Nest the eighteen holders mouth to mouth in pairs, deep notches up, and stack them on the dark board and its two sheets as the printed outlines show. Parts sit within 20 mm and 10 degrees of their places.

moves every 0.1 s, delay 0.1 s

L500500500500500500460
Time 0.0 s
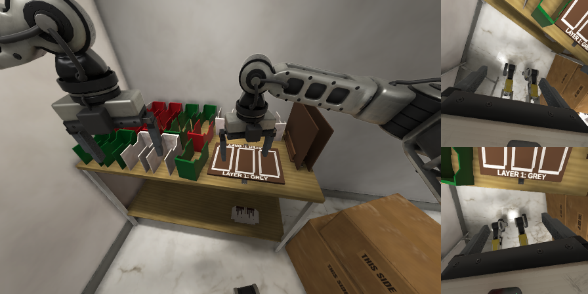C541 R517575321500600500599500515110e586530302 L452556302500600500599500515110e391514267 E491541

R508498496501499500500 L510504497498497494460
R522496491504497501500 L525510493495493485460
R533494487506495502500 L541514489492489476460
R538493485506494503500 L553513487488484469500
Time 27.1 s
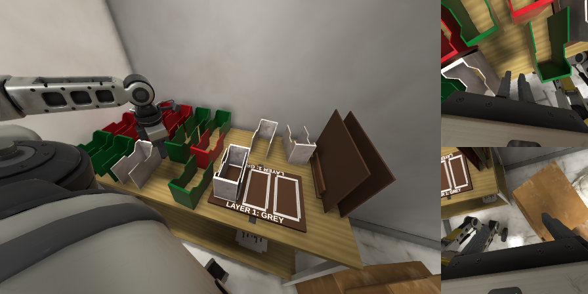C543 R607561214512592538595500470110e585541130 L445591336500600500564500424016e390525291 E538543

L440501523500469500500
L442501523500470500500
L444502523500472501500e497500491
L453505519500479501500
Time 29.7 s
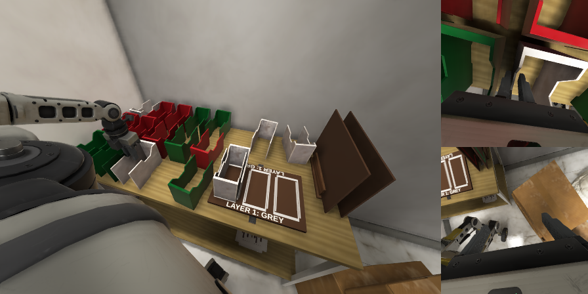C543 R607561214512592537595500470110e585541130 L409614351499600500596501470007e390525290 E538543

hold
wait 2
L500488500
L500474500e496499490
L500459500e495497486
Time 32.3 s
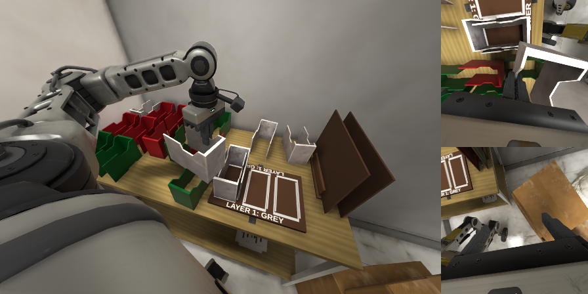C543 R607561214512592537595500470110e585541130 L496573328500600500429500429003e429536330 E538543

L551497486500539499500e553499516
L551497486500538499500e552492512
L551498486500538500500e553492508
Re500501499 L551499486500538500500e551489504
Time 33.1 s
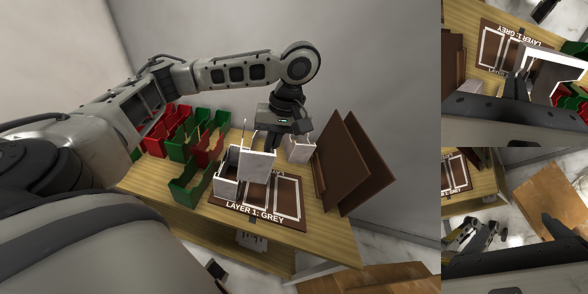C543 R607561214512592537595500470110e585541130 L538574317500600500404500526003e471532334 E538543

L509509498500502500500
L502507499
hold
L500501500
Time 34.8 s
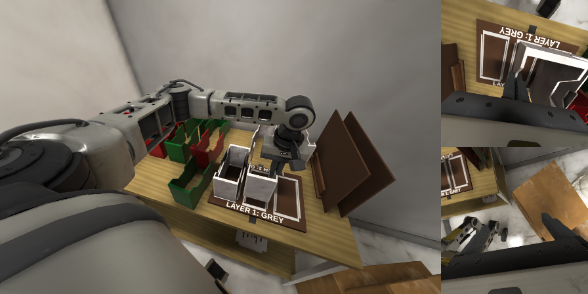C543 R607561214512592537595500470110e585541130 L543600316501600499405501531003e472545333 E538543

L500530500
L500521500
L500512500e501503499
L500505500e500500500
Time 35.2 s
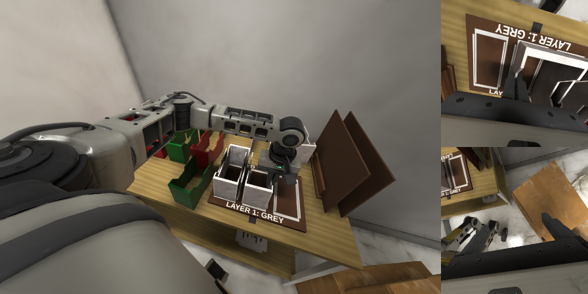C543 R607561214512592537595500470110e585541130 L543610316501600499405501531003e472550332 E538543

L500502500500500500511e500500500
Le500500500
hold
hold
L500491500
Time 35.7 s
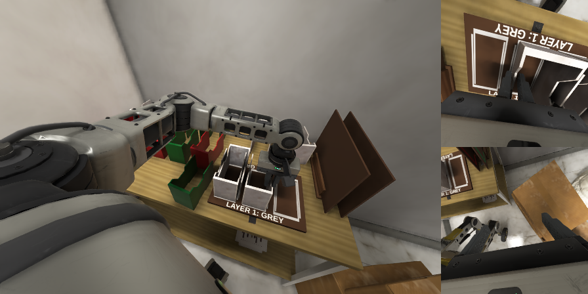C543 R607561214512592537595500470110e585541130 L543611316501600499405501531014e472550332 E538543

L500480500
L500469500
L497463500500499500500
L482464502500491500500
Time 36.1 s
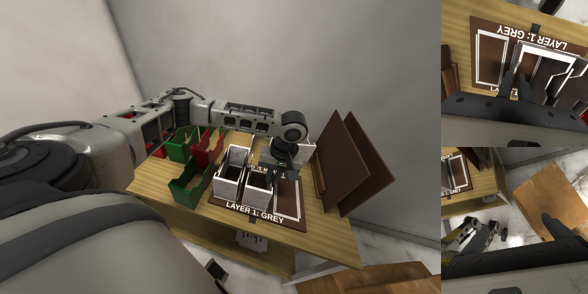C543 R607561214512592537595500470110e585541130 L543601316501600499405501530014e471545333 E538543

L465470505500481500500
L452483507499472500500e454490504
Re501503501 L446496507499466501500e444494501
L443502507499463501500
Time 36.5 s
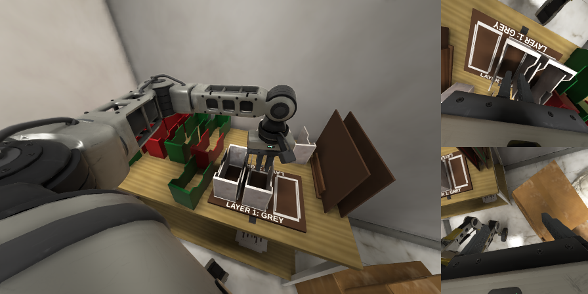C543 R607561214511592537595500470110e585541130 L527591318502600499400502499014e452541335 E538543

L443503507499462501500
L443502507500462501500
L444502507500462501500
L444502507499462501500
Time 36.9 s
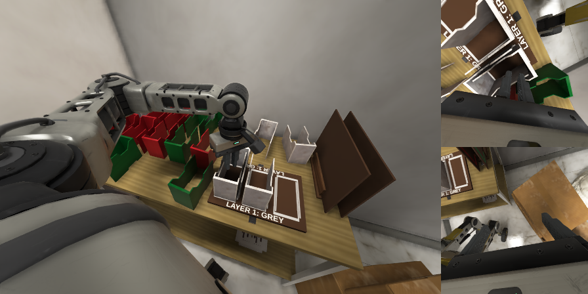C543 R607561214512592538595500470110e585541130 L505591321501600500412501452014e433539331 E538543

L444502507499462501500
L444502507500463501500
L444502507500463501500
L443502508499462501500
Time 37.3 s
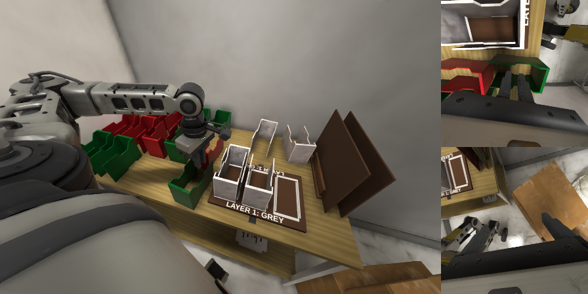C543 R607561214512592537595500470110e585541130 L481592324501600500452500412014e409534317 E538543

L443501508499462501500
L444501507500463501500e468483450
L444502507500463501500e475487452
L444502507500462500500
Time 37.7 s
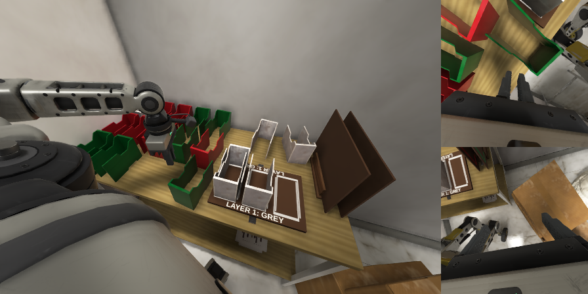C543 R607561214512592537595500470110e585541130 L453593327501600499514499401014e390525291 E538543

L445502507500462500500
L445502507500463501500
L445501508500463501500
L445501507500463500500e496496473
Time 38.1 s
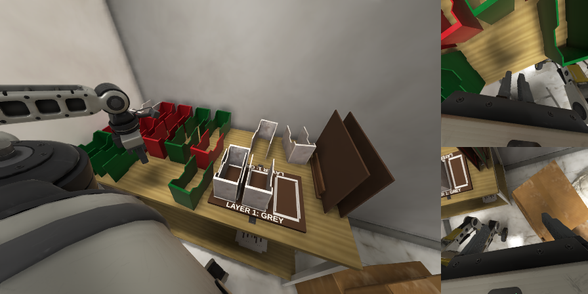C543 R607561214511592537596500470110e585541130 L429594331501600500565499424014e385521275 E538543

L445501507500463501500e497499478
L445502507500463501500e498501484
L445502508500463501500
L445502507500462500500
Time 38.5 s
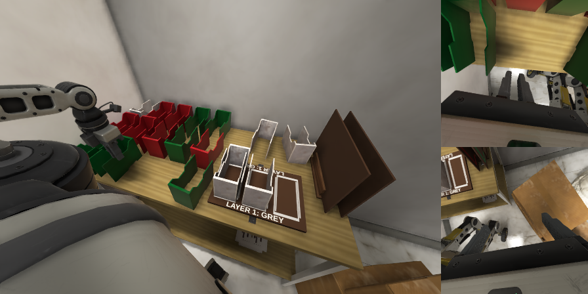C543 R607561214512592537595500470110e585541130 L405595334500600500596499471014e384520267 E538543

L445501507500462500500
L445501507500463501500
L446502507500464501500
L449502507500465501500
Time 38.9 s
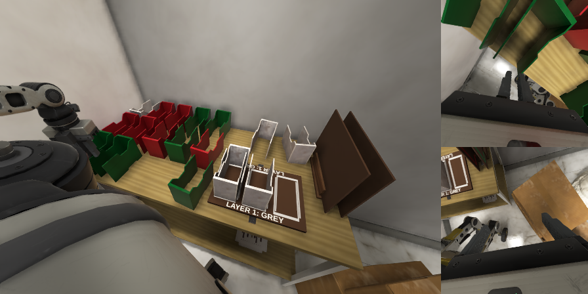C543 R607561214512592538596500470110e585541130 L381595337500600500596500527014e384520269 E538543

L453501506500467501500
L463501505500475501500
L474501503500483501500
L487500502501491500500
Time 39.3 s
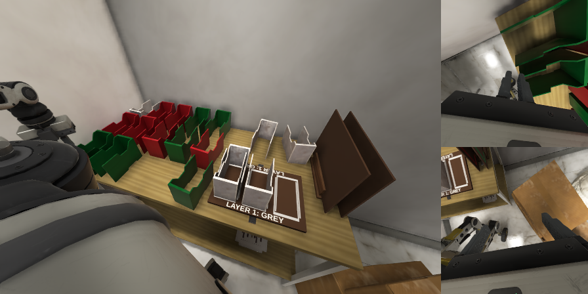C543 R607561214512592537595500470110e585541130 L365596339500600499578500563014e385522273 E538543

L496500501
L499500500500500501500
hold
hold
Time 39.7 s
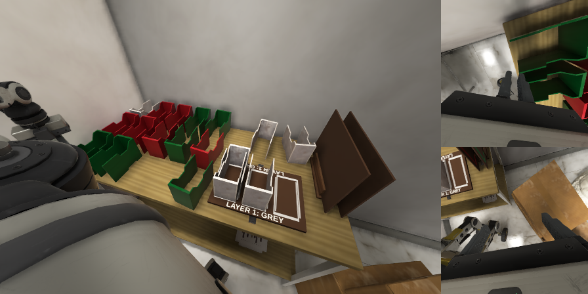C543 R607561214512592537595500470110e585541130 L361596340500600500572500569014e385522274 E538543

hold
B500500496
B500500489
B500500480
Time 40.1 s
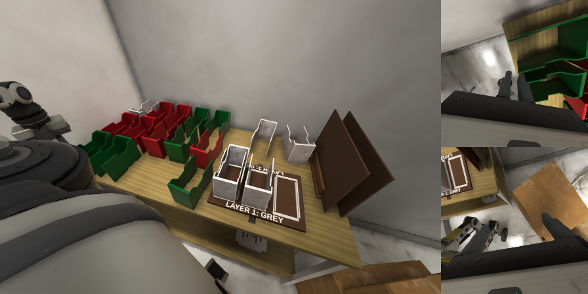C543 R607561214512592537595500470110e586541130 L361596340500600500572500569014e385522274 E538543

L501500501 B500500471
B500500463
R500500499 L501500501 B500500456
B500500449
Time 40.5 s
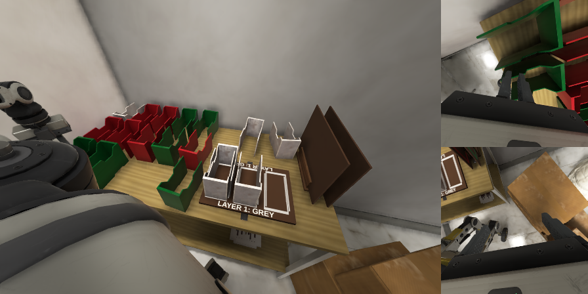C543 R607561214512592537595500470110e585541130 L361596340500600500573500569014e385522274 E538543

B500500442
B500500436
B500500431
L501500501 B500500427
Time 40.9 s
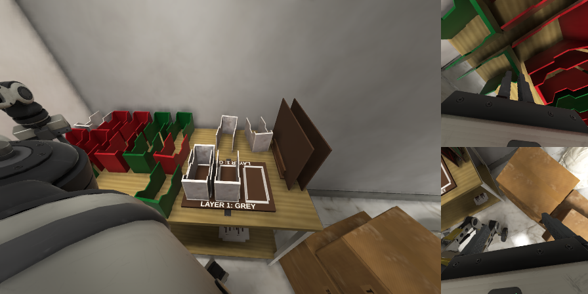C543 R607561214512592537595500470110e585541130 L361596340500600500573500569014e385522274 E538543

B500500424
B500500421
R500500499 B500500418
B500500417
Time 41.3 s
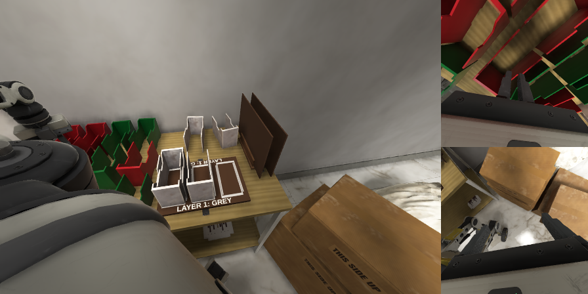C543 R607561214512592538595500470110e588541133 L362596340500600500573500569014e383522271 E538543

B500500417
B500500418
B500500419
B500500422
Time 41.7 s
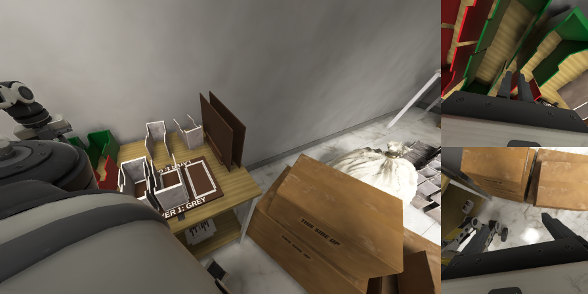C543 R607561214512592538595500470110e587542133 L362596340500600500573501569014e383522271 E538543

B500500425
B500500429
B500500434
R500500501 B500500440
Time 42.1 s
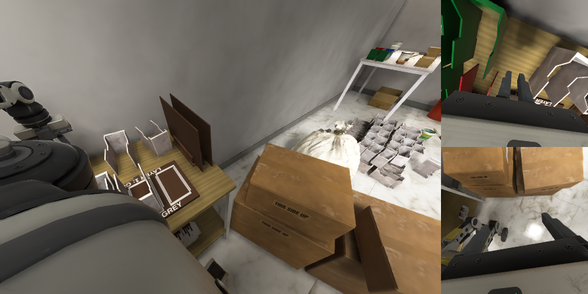C543 R607561214512592538595500470110e585542130 L362596340500600500573501569014e385522275 E538543

L499500499 B500500446
B500500452
B500500459
B500500467
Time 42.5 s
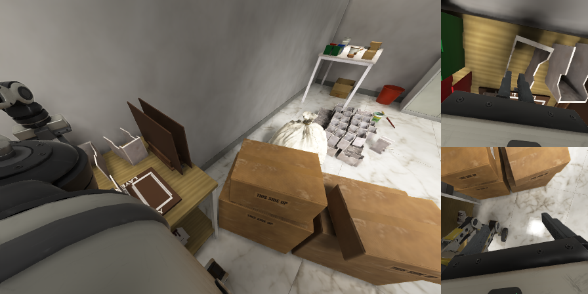C543 R607561214512592538595500470110e586541131 L361596340499600500572501569014e384522273 E538543

B500500476
L499500499 B500500484
R500500501 B500500492
hold
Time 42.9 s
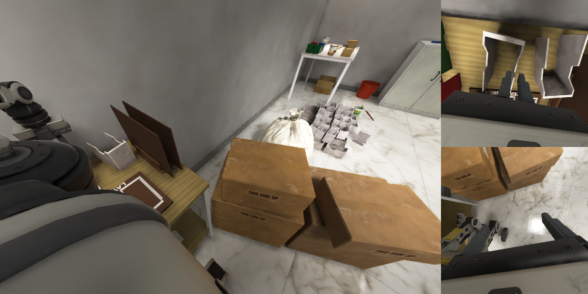C543 R607561214512592538595500470110e585541130 L361596340499600500573501569014e385522274 E538543

hold
hold
hold
L500510502
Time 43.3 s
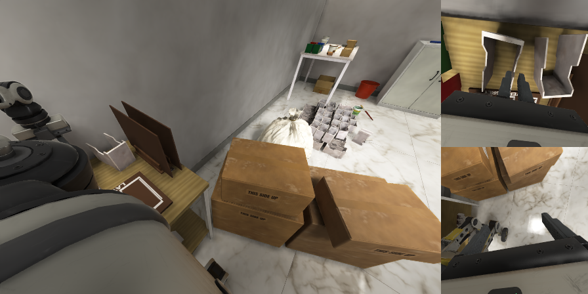C543 R607561214512592537595500470110e585541130 L361596340500600500573500569014e385522274 E538543

L500521503
L500527502500501499500
L500528501
L500527500
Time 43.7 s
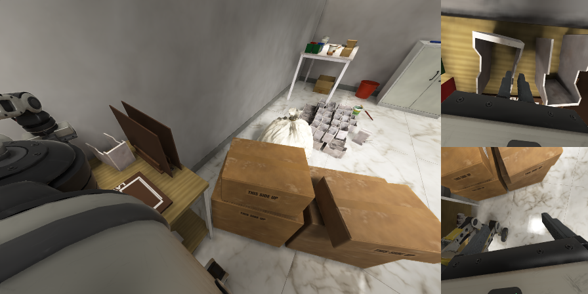C543 R607561214512592537595500470110e585541130 L361605340500600500573500568014e385525277 E538543

L500524500
L500516500
L500509500
L500504500
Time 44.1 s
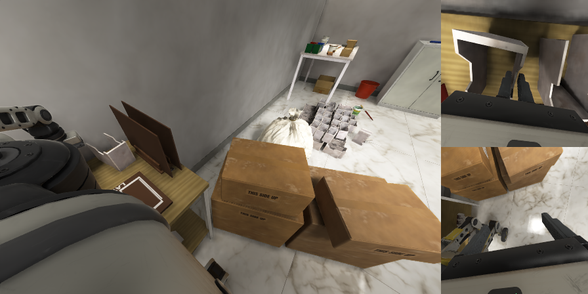C543 R607561214512592537595500470110e585541130 L361614340500600500573500568014e386528280 E538543

L500503500
hold
hold
L500499500500500500486
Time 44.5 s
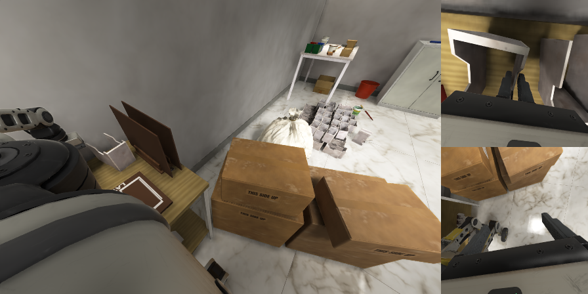C543 R607561214512592537595500470110e585541130 L361615340500600500573500568014e386529280 E538543

hold
hold
hold
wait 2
L503485499
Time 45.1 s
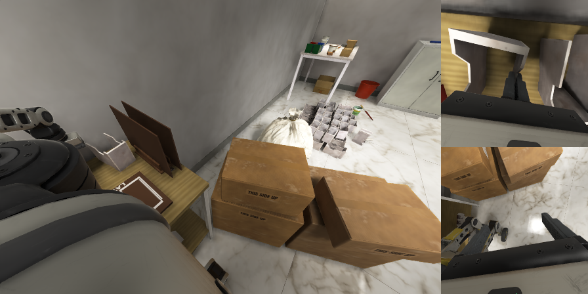C543 R607561214512592537595500470110e585541130 L361614340500600500573500568003e386529280 E538543

L507468499
L516457497500499501500
L525455495500498500500
L530456494500498500500
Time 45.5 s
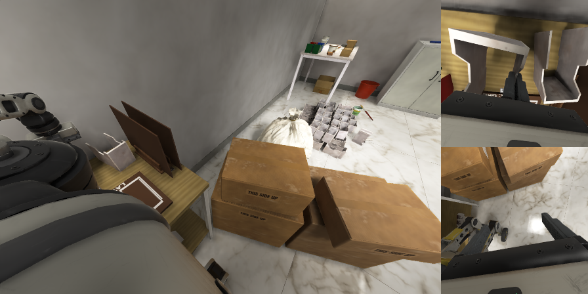C543 R607561214512592537595500470110e585541130 L366601340500600500572500569003e385523275 E538543

L534458494500498500500
L539462493500497500500
L542467492e501490485
L546476491500497499500e501493487
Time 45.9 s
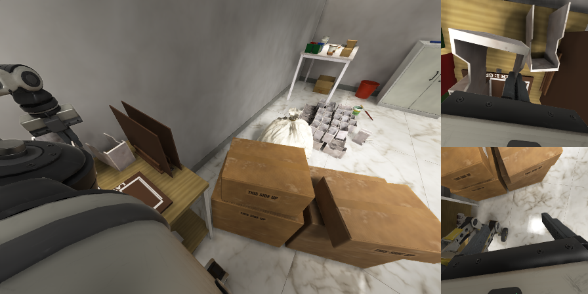C543 R607561214512592537595500470110e585541130 L384582336499600500570500572003e385514265 E538543

L550484491500496499500
L553492490499496500500
L554499490499496500500
L554505490500496499500
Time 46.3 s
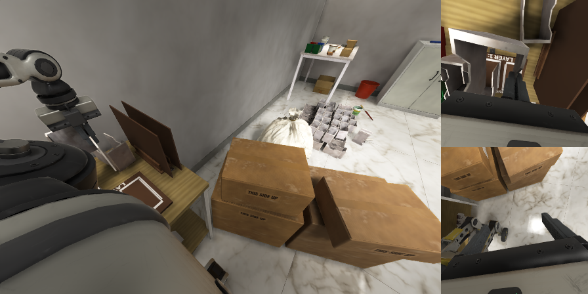C543 R607561214512592537595500470110e585541130 L406577332499600500565501576003e386510264 E538543

L552509490500497499500
L543516492500498499500
L532522495500498500500
L518519497e500506513
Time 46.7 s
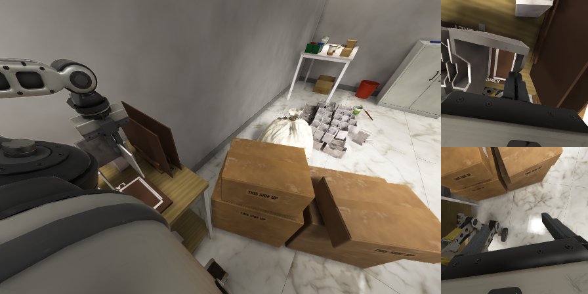C543 R607561214512592537595500470110e585541130 L423583328499600500562500578003e387510268 E538543

L507513498
L501507500
L500503500
hold
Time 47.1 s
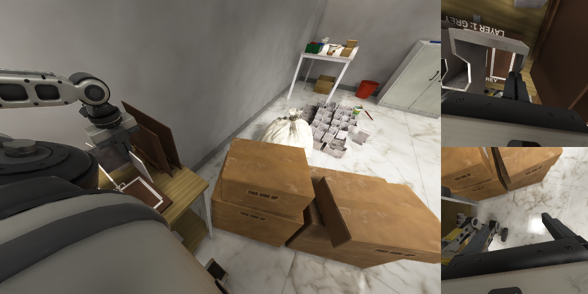C543 R607561214512592537595500470110e585541130 L427588328499600500562500579003e387511272 E538543

L499500500
L499500500
hold
L500500500
L500503500499500500500
L500508501498500500500
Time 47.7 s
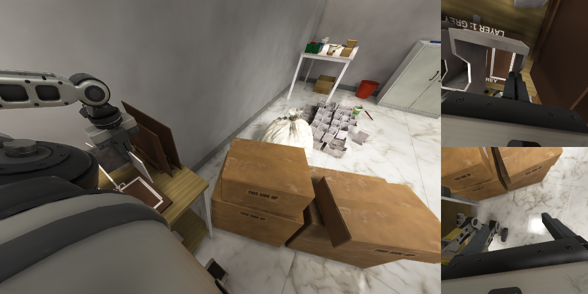C543 R607561214512592537595500470110e585541130 L426589328499600500562500579003e387511272 E538543

L500516501
L500524500499500500500
L500530499
L500533500
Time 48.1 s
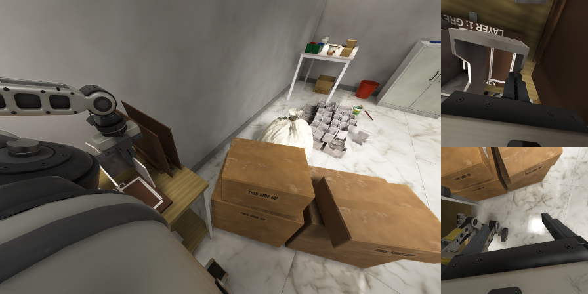C543 R607561214512592537595500470110e585541130 L426598328500600498562502579003e387513277 E538543

L500532500
L500527500
L500518500e501507509
L500510500e499506503
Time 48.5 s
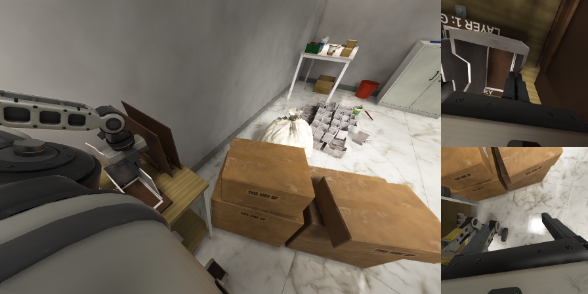C543 R607561214512592537595500470110e585541130 L426610328500600498562502579003e388515283 E538543

L500505500
L500503500500500500511
hold
hold
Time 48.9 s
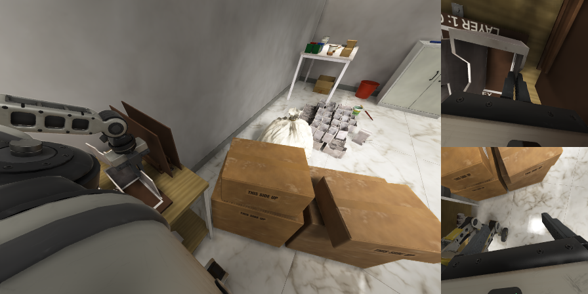C543 R607561214512592537595500470110e585541130 L426612328499600498562502579014e388516283 E538543

hold
hold
hold
L500486500
L500470500
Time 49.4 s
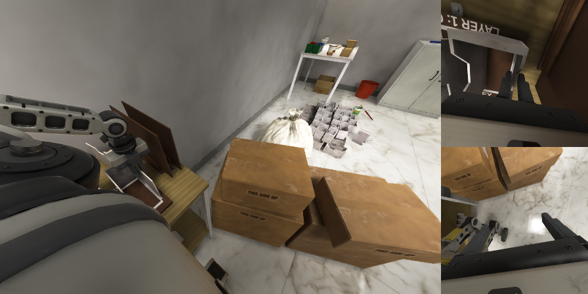C543 R607561214512592537595500470110e585541130 L426611328500600498562502579014e388516283 E538543

L500455500
L498449501500501500507
L490455508500509500500
L481468515500519500500e498501491
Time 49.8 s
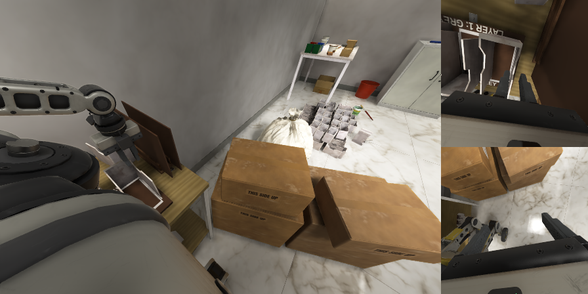C543 R607561214512592537595500470110e585541130 L425592329500600499563501577021e387512275 E538543

L476484520500529499500e498506498
L474496521500536499500e499507504
L474502521500539500500e500507508
L474503522501540500500e500507509
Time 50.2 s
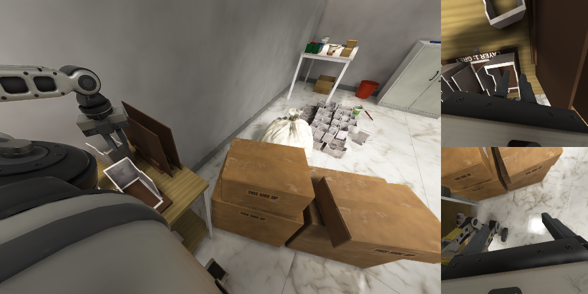C543 R607561214512592537595500470110e585541130 L414586338500600499594500535021e386514274 E538543

L475503522501540500500e500507509
L474503521501539500500e501507511
L475505520501538500500e501508511
L476507520501536500500e502508514
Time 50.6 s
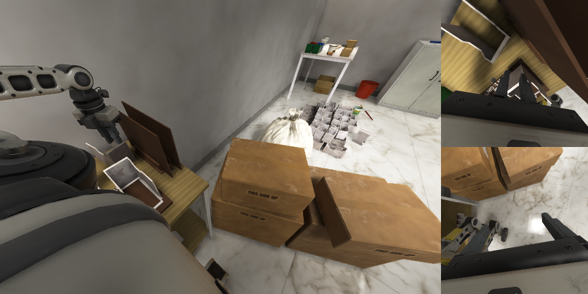C543 R607561214512592537595500470110e585541130 L404587346500600500599499485021e387517278 E538543

L478512518500527501500e502509513
L481516516500515501500e503508514
L488515510501506500500
L495512504501502500500
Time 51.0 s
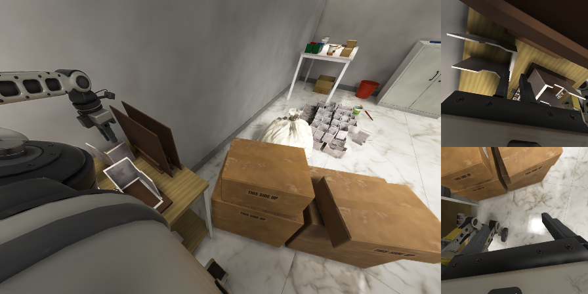C543 R607561214512592537595500470110e585541130 L395593354500600500589500454021e388520284 E538543

L499507501
L500504500
hold
hold
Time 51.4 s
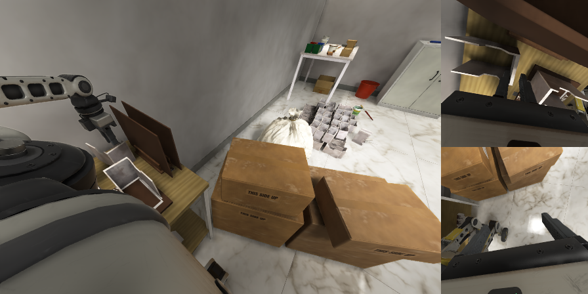C543 R607561214512592537595500470110e585541130 L395596354500600500588500453021e388521285 E538543

L500500500
hold
L500502500
L500510500499500500500
L500519500499500501500
L500523500
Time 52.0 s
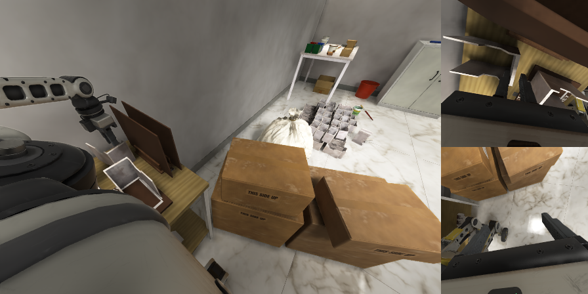C543 R607561214512592537595500470110e585541130 L395599354500600500588500453021e388522287 E538543

L500522500
L499516500
L500510500
L500505499
